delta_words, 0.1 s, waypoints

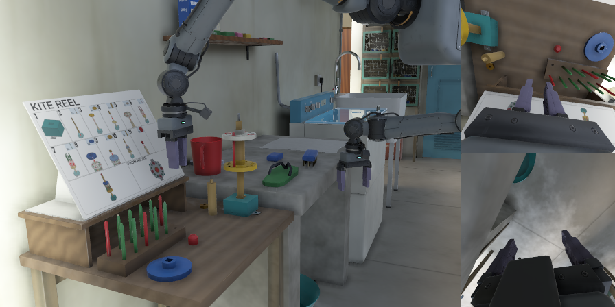R 432 443 1494, 0 100 0, 95 0 31, 94. L -148 254 1112, 1 100 0, -46 0 -89, 25. Base. Camera 1147, -1 21 98, 100 3 0

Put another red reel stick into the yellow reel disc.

R right 0 L left 40 down 50 near 30 tipaway 0 B500500500
